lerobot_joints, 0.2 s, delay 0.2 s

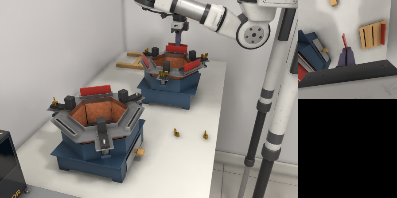R joints -11 108 95 116 76 78 -100, 539 -319 925, 1 1 -100, -6 -100 -1, 3. Torso joints 628. Base. Camera 306 975 1369, 25 -83 -50, -96 -28 0
{"j1.pos": -11.1, "j2.pos": 107.9, "j3.pos": 95.0, "j4.pos": 116.5, "j5.pos": 76.4, "j6.pos": 78.3, "j7.pos": -99.8, "grip.pos": 3, "t1.pos": 627.8, "forward.pos": 0.0, "left.pos": 0.0, "turn_left.pos": 0.0}

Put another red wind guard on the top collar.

{"j1.pos": -28.8, "j2.pos": 108.5, "j3.pos": 82.0, "j4.pos": 122.6, "j5.pos": 71.1, "j6.pos": 88.1, "j7.pos": -87.5, "grip.pos": 0, "t1.pos": 628.0, "forward.pos": -0.1, "left.pos": -0.1, "turn_left.pos": 0.0}
